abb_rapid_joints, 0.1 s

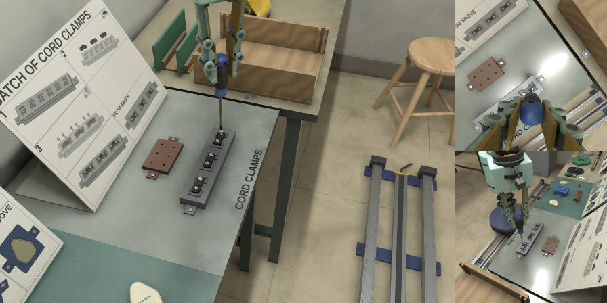R joints 49 45 81 0 54 -4, 623 -674 222, 0 0 -100, -71 -71 0, 32. Torso joints 145. Camera 394 28 726, 21 -67 -71, -96 -29 0
MoveAbsJ [48.7,45.0,81.1,0.1,53.8,-3.5], vmax, fine, tool0;
g_MoveTo 31.8;
Set_torso [145.4];

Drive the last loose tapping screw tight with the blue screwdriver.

MoveAbsJ [48.8,45.0,81.0,0.1,54.0,-23.2], vmax, fine, tool0;
g_MoveTo 0.0;
